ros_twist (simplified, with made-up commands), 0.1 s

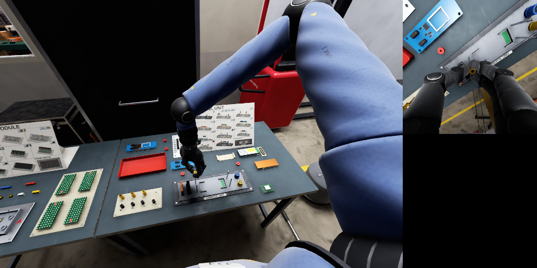R 548 -67 139, -5 -6 -100, -65 -75 7, 0, tips 0 -12 177, 15 8 178, -15 11 178. Base. Head -12 43. Camera 138 -21 779, 71 -14 -68, -20 -98 0

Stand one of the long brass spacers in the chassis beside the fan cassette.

twist: {linear: {x: 0.002, y: 0.009, z: -0.035}, angular: {x: 0.00, y: 0.00, z: 0.00}}
gripper: {position: 0.001}
thumb: {thumb_x: 0.000, thumb_y: 0.000, thumb_z: 0.000}
index: {index_x: 0.000, index_y: 0.000, index_z: 0.000}
middle: {middle_x: 0.000, middle_y: 0.000, middle_z: 0.000}
cmd_vel: {linear: {x: 0.000, y: 0.000}, angular: {z: 0.00}}
head: {pan: 0.00, tilt: 0.00}
